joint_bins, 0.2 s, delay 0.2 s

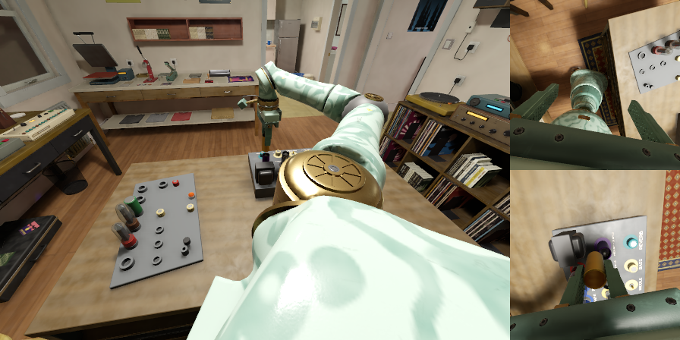R joints 99 111 -87 90 -131 118 -91, 223 -666 203, 1 0 -100, 51 -86 0, 30. L joints 135 10 -104 86 164 -107 104, 409 13 376, 0 0 -100, 0 -100 0, 110. Torso joints 378. Base. Head -72 39. Camera 74 -73 548, 24 -74 -63, -95 -31 0

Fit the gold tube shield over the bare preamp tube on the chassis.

118 139 133 110 134 123 103 45 128 128 128 128 128 128 128 255 128 128 128 128 128 128
